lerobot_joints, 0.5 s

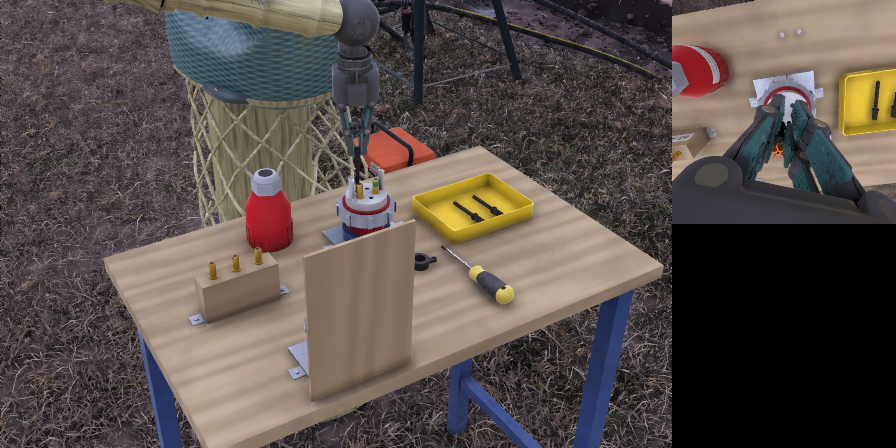R joints 120 49 59 127 -78 -73 -80, 582 -167 200, 0 1 -100, 49 87 1, 11. Torso joints 728. Base. Camera 1723 -943 913, -71 45 -54, 55 84 -2
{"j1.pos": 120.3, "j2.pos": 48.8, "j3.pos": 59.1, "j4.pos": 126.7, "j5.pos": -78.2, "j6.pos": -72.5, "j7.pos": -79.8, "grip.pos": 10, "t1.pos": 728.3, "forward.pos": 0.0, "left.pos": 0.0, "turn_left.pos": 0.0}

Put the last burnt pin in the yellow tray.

{"j1.pos": 121.3, "j2.pos": 44.3, "j3.pos": 64.7, "j4.pos": 120.8, "j5.pos": -67.1, "j6.pos": -77.0, "j7.pos": -90.7, "grip.pos": 6, "t1.pos": 726.8, "forward.pos": 0.0, "left.pos": 0.0, "turn_left.pos": 0.0}
